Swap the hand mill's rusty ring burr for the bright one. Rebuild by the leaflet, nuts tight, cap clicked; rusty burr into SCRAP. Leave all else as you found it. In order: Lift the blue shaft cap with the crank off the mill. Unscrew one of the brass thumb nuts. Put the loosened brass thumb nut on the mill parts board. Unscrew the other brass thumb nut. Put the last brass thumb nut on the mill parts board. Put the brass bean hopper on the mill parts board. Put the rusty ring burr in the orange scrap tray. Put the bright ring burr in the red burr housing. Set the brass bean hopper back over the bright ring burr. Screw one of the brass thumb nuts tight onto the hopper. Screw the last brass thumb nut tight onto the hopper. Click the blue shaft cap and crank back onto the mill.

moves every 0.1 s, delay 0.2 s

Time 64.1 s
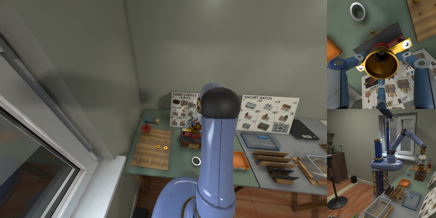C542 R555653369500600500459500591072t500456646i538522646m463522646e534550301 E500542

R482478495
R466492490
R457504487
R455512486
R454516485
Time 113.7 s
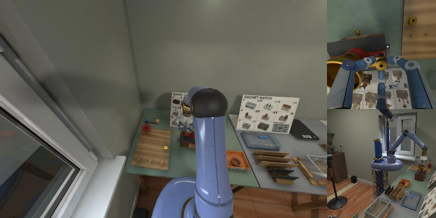C542 R535663371500600500427500568030t500477646i519512646m480512647e529553304 E500542

Rt500499500i501500500m504497500
Rt500499500i501500500m504497500
Rt500506498i492495497m507496497
Rt500518492i478487487m520489487
Rt500520491i476486486m522487485
Rt500521489i475485483m524486483
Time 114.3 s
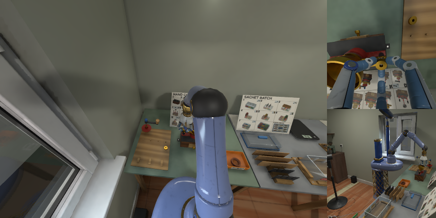C542 R535663371500600500427500568021t500480646i517509647m485509647e529553304 E500542

R500499500500504500500t500522488i474484482m525485482
R500499500501522500500
R500499500501542500500m524484482
R499499499500553500500t500524486i470483478m526481479
R500499500500551500500t500526485i467485476m525478477
R500499500500532500500t500527484i465488475m526474475
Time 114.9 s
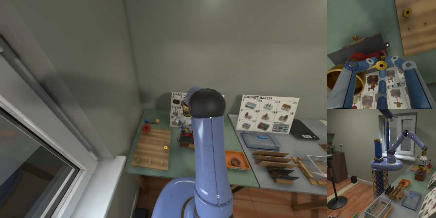C542 R535663371500600500451500587019t500481646i517507646m489511646e527553304 E500542

R499498500500512500500t500529481i461489471m527472472
Ri460489471m526471473
Ri460490471
Rt500523487i468488478m523478479
R499499501t500508497i488497495m508491495
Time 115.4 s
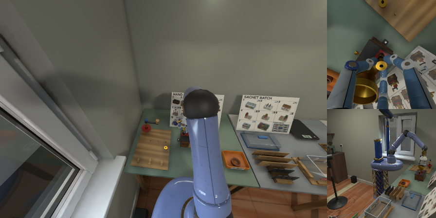C542 R535663371500600500498500600018t500482645i518503646m491513645e524554304 E500542

Rt500499500i501500500m499500500
Rt500499500i501501500m499500500
Rt500499500i501501500m499501500
R499500500t500499500i501501500m499500500
R499498500t500495500i505504500m493502500
